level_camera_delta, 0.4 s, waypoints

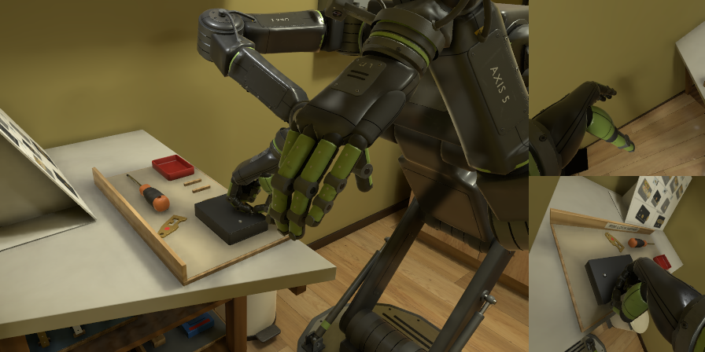R -15 437 716, 1 100 0, -98 1 20, 0, tips 18 36 105, 19 55 107, 6 44 72, -10 41 64, -22 39 58. L 64 206 370, 0 100 0, 80 0 60, 96, tips 15 12 123, 21 -106 124, 4 -106 125, -13 -107 122, -28 -104 102. Base. Camera 470, 1 44 90, 100 -2 0

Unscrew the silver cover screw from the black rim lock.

R498500499500461500500t500504499i501496498m500500497r499501497l500500498 L500500500500500500500 B500500500
